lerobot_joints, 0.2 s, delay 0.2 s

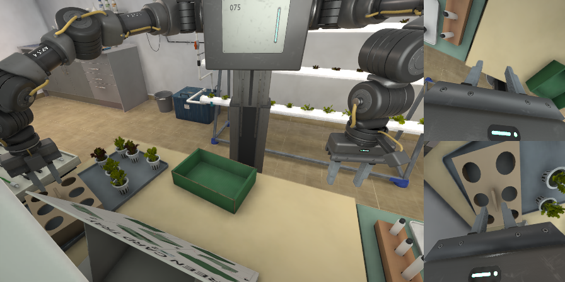R joints 89 34 -128 38 -63 29 40, 621 -531 133, 0 0 -100, -87 49 -1, 30. L joints 96 33 -112 102 -71 1 -19, 514 254 169, 0 1 -100, 4 -100 -1, 50. Torso joints 825. Base. Camera 926 27 533, -81 -20 -55, -21 98 -4
{"right_j1.pos": 89.1, "right_j2.pos": 34.5, "right_j3.pos": -128.5, "right_j4.pos": 37.9, "right_j5.pos": -62.8, "right_j6.pos": 28.9, "right_j7.pos": 39.9, "right_grip.pos": 27, "left_j1.pos": 95.9, "left_j2.pos": 32.9, "left_j3.pos": -112.3, "left_j4.pos": 102.1, "left_j5.pos": -70.9, "left_j6.pos": 0.8, "left_j7.pos": -19.4, "left_grip.pos": 45, "t1.pos": 824.7, "forward.pos": 0.0, "left.pos": 0.0, "turn_left.pos": 0.0}

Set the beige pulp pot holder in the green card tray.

{"right_j1.pos": 85.4, "right_j2.pos": 33.1, "right_j3.pos": -128.6, "right_j4.pos": 34.5, "right_j5.pos": -60.2, "right_j6.pos": 29.9, "right_j7.pos": 40.0, "right_grip.pos": 24, "left_j1.pos": 95.9, "left_j2.pos": 32.9, "left_j3.pos": -112.3, "left_j4.pos": 102.1, "left_j5.pos": -70.9, "left_j6.pos": 0.8, "left_j7.pos": -19.4, "left_grip.pos": 45, "t1.pos": 824.6, "forward.pos": 0.0, "left.pos": 0.0, "turn_left.pos": 0.0}
